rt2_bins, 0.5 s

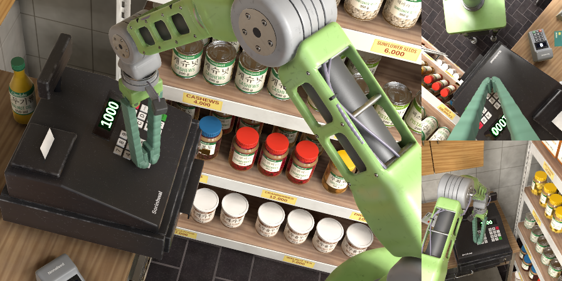R 668 112 908, -11 -3 -99, -4 100 -2, 0. Camera -57 582 2110, 46 -40 -79, -54 -83 11

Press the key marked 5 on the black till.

0 150 126 139 128 128 128 255
